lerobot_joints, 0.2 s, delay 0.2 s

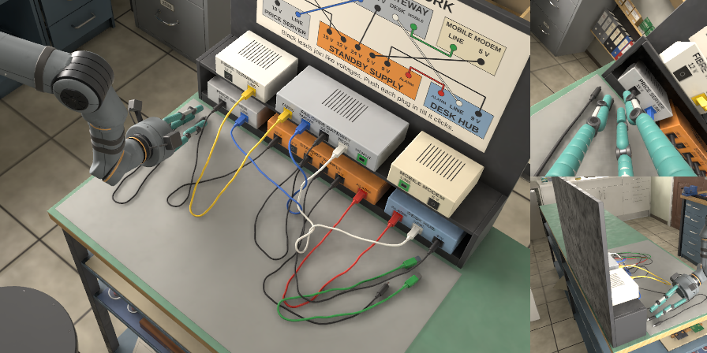R joints -8 71 95 90 89 85 -120, 627 -225 38, 94 7 -34, 34 3 94, 28. Torso joints 909. Base. Camera -145 -1014 1257, 49 36 -80, 63 -77 4
{"j1.pos": -7.7, "j2.pos": 70.9, "j3.pos": 95.0, "j4.pos": 89.9, "j5.pos": 89.3, "j6.pos": 85.5, "j7.pos": -119.9, "grip.pos": 22, "t1.pos": 908.6, "forward.pos": 0.0, "left.pos": 0.0, "turn_left.pos": 0.0}

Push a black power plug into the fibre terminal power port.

{"j1.pos": -6.8, "j2.pos": 68.6, "j3.pos": 98.6, "j4.pos": 85.3, "j5.pos": 90.9, "j6.pos": 85.1, "j7.pos": -118.9, "grip.pos": 22, "t1.pos": 908.6, "forward.pos": 0.0, "left.pos": 0.0, "turn_left.pos": 0.0}
